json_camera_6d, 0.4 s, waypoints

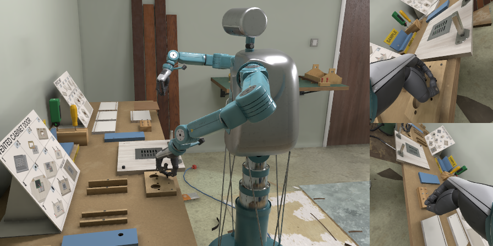R -122 -168 1990, -1 96 29, -58 23 -78, 0, tips 8 40 123, 20 47 125, 3 51 126. L -69 201 1320, -1 96 29, 81 18 -56, 1, tips 18 -34 106, 19 -56 109, 7 -43 68. Base. Camera 602, 1 -96 -29
{"right": {"position": [-0.122, -0.168, 1.990], "rotation": [0.812, 0.179, -0.556, -0.584, 0.225, -0.780], "gripper": 0.000, "thumb": [0.008, 0.040, 0.123], "index": [0.020, 0.047, 0.125], "middle": [0.003, 0.051, 0.126]}, "left": {"position": [-0.069, 0.201, 1.320], "rotation": [0.590, -0.228, 0.774, 0.807, 0.184, -0.561], "gripper": 0.001, "thumb": [0.018, -0.034, 0.106], "index": [0.019, -0.056, 0.109], "middle": [0.007, -0.043, 0.068]}, "base": [0.000, 0.000, 0.000]}

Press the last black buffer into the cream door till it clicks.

{"right": {"position": [-0.122, -0.168, 1.990], "rotation": [0.812, 0.179, -0.556, -0.584, 0.225, -0.780], "gripper": 0.000, "thumb": [0.008, 0.042, 0.123], "index": [0.020, 0.047, 0.125], "middle": [0.003, 0.049, 0.125]}, "left": {"position": [-0.092, 0.159, 1.347], "rotation": [0.590, -0.229, 0.774, 0.807, 0.184, -0.561], "gripper": 0.000, "thumb": [0.018, -0.040, 0.104], "index": [0.020, -0.049, 0.105], "middle": [0.007, -0.043, 0.063]}, "base": [0.000, 0.000, 0.000]}
